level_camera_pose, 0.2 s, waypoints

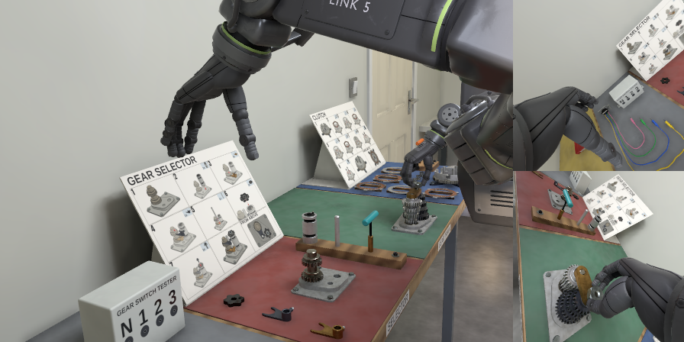R 431 396 1344, 0 100 2, -100 0 -10, 21, tips 13 24 104, 20 56 104, 5 58 105, -9 36 47, -18 35 43. L -55 118 589, 0 100 0, 85 0 -53, 81, tips 13 10 103, 18 -89 104, 3 -90 105, -11 -90 102, -24 -88 86. Base. Camera 514, -1 24 97, 100 6 0
R608599586500600502400500490021t500500500i500500500m500500500r500500500l500500500 L486529397500600500585500447081t500500500i500500500m500500500r500500500l500500500 B500500500

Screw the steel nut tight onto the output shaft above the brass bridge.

R608599586500600501408499539006t500509498i499497499m500494498
